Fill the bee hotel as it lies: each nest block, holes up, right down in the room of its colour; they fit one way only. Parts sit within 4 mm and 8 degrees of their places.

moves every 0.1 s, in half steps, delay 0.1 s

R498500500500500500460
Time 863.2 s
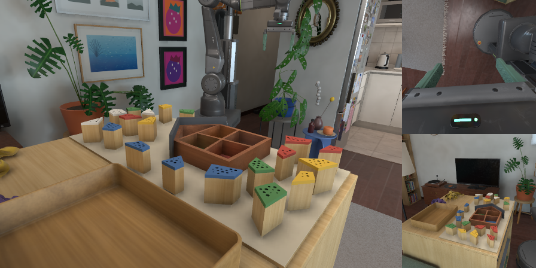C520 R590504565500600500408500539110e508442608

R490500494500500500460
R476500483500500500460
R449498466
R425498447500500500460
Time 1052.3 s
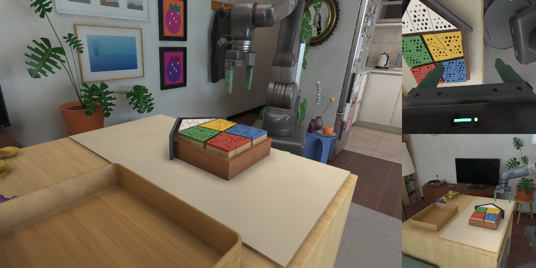C520 R531535467499600499568501574110e590441529

R502498502
hold
R500500500
hold
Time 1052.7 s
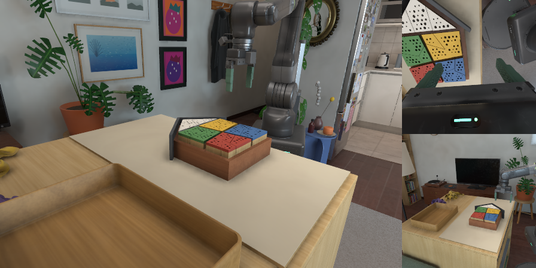C520 R532534468499600500568500574110e591441530

hold
hold
hold
hold
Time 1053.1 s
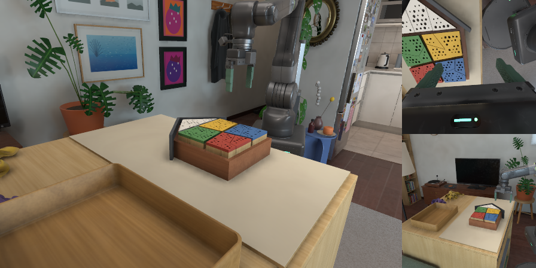C520 R532534468499600500568500574110e591441530

done
